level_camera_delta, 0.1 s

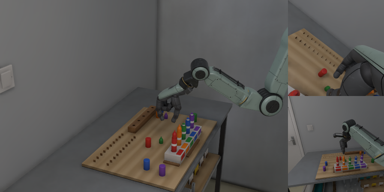R 106 730 1477, 1 100 0, -91 1 41, 17, tips 19 31 148, 20 82 150, 8 53 87, -14 48 79. Base. Camera 899, 0 39 92, 100 0 0

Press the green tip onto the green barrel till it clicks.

R488523540500500501499t500500500i500500500m501500502r500501500 B500500500
